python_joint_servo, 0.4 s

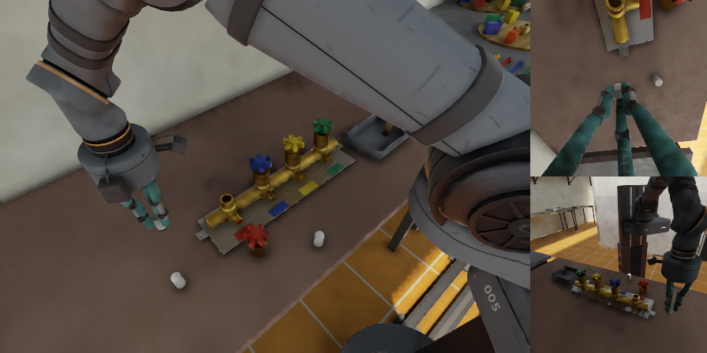R joints 26 -10 53 82 -13 51 -103, 632 -192 105, 3 -1 -100, -96 28 -3, 18. Torso joints 816. Base. Camera 364 92 552, 10 -67 -74, -99 -9 -6
arm.servo_j([0.458, -0.180, 0.919, 1.435, -0.233, 0.883, -1.794])
arm.gripper.move(0.018)
torso.move(0.816)
base.move(0.000, 0.000, 0.000)

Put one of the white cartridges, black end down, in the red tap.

arm.servo_j([0.580, -0.173, 0.740, 1.725, -0.211, 0.776, -1.887])
arm.gripper.move(0.000)
